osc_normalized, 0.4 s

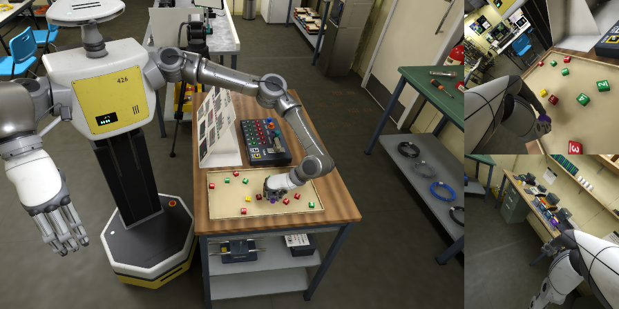R 606 -223 423, 0 0 -100, 100 0 0, 104, tips 9 -10 133, 25 112 135, 7 113 135, -11 113 131. L 592 370 53, 0 0 -100, 67 74 0, 5, tips 16 -35 134, 17 -65 135, 7 -48 75, -11 -43 66. Base. Camera 1033 -152 899, -59 43 -69, 57 82 3

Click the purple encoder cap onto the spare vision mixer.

[-0.002, 0.003, 0.001, 0.000, 0.000, 0.000, -1.00, 0.000, 0.000, 0.000, 0.000, 0.000, 0.000, 0.000, 0.000, 0.000, 0.000, 0.000, 0.000, -0.337, 0.294, 0.318, 0.002, 0.007, -0.002, 1.00, 0.000, 0.000, 0.000, 0.000, 0.000, 0.000, 0.001, -0.001, -0.024, 0.000, -0.007, -0.018, 0.000, 0.000, 0.000]
